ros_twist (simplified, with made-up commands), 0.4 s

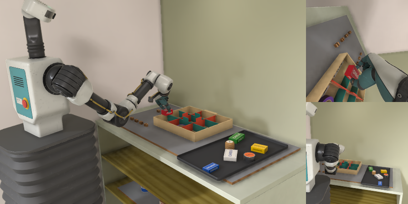R 658 -74 113, 47 -9 -88, 19 98 -1, 20, tips 16 22 125, 16 69 125, 7 45 63, -10 43 56, -22 42 51. Base. Camera -630 -1262 689, 68 68 -29, 69 -72 -6

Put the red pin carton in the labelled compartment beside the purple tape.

twist: {linear: {x: 0.004, y: 0.007, z: 0.000}, angular: {x: 0.00, y: 0.00, z: 0.02}}
gripper: {position: 0.005}
thumb: {thumb_x: 0.000, thumb_y: 0.000, thumb_z: 0.000}
index: {index_x: 0.000, index_y: 0.000, index_z: 0.000}
middle: {middle_x: 0.000, middle_y: 0.000, middle_z: 0.000}
ring: {ring_x: 0.000, ring_y: 0.000, ring_z: 0.000}
little: {little_x: 0.000, little_y: 0.000, little_z: 0.000}
cmd_vel: {linear: {x: 0.000, y: 0.000}, angular: {z: 0.000}}
